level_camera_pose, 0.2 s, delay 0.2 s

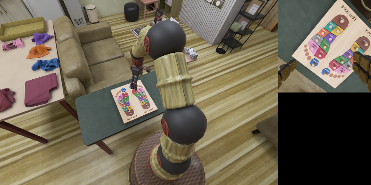R -8 763 614, 0 100 0, -37 0 -93, 132. Base. Camera 967, 0 83 56, 100 0 0
R498691404500600500463500407132 B500500500

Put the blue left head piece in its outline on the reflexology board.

done
